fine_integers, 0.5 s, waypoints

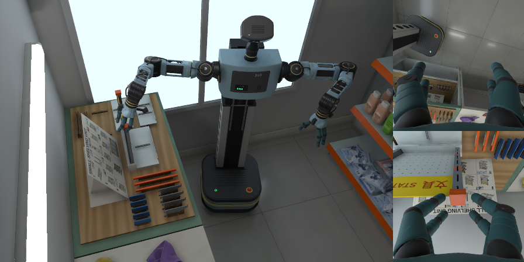R 384 -644 361, 11 -40 -91, 97 25 1, 44, tips 19 -30 131, 19 30 131, -19 29 131, -19 -29 131. L 358 312 256, 7 -12 -99, 87 49 0, 112, tips 19 66 131, 19 -66 131, -19 -66 131, -19 66 131. Base. Camera 1594 -342 1611, -68 3 -73, 2 100 2
38418,-64448,36103,17044,21962,-3589,4377,1867,-2991,13056,1857,3006,13071,-1857,2866,13131,-1857,-2858,13103,35756,31159,25638,15255,26072,-1022,11170,1878,6616,13135,1857,-6640,13101,-1857,-6608,13130,-1857,6570,13132,0,0,0

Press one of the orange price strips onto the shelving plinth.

37900,-62857,39828,17045,21961,-3587,4292,1876,-2916,13048,1857,2965,13070,-1857,2964,13131,-1857,-2956,13103,35760,31167,25618,15254,26069,-1008,11170,1873,6613,13137,1857,-6561,13134,-1857,-6597,13164,-1857,6604,13144,-48,-29,-9
